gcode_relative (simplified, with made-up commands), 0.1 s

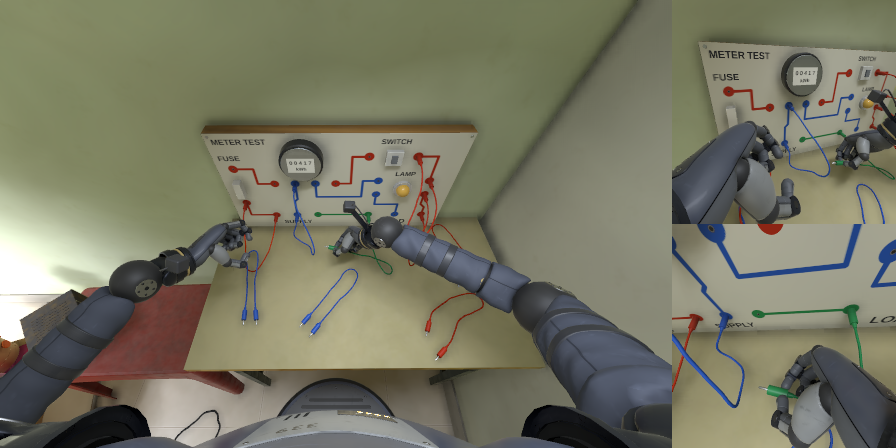R 527 4 59, -20 66 -72, 89 -18 -41, 1, tips 18 34 106, 18 56 109, 6 44 65, -10 42 58, -21 41 52. L 450 202 192, 19 -67 -72, -97 0 -26, 17, tips 17 -24 107, 17 -69 108, 6 -43 74, -10 -40 66, -21 -39 60. Base. Head 0 52. Camera 126 0 694, 62 0 -78, 0 -100 0

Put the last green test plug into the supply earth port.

T1 G91 G1 X1.7 Y2.8 Z2.7 A0.5 B2.9 C-3.2 S0.0
T2 G91 G1 X0.0 Y0.0 Z0.0 A0.0 B0.0 C0.0 S17.0
